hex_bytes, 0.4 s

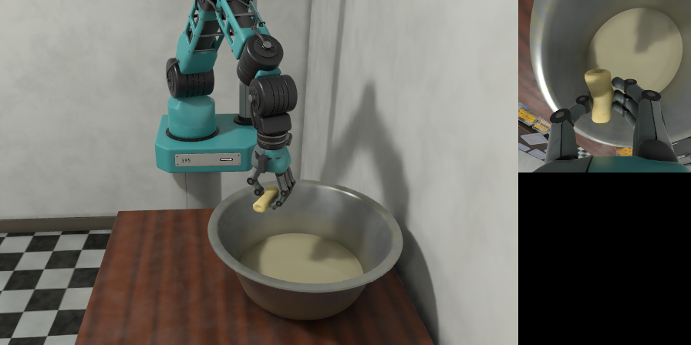R 33 519 870, 1 100 1, 92 0 -38, 20, tips 0 -18 122, 19 17 123, 0 17 123, -19 16 123. Camera 709, 1 47 88, 100 -2 0

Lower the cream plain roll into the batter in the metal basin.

78CAD2B8D800800800F33800800800800800800800800800800800800
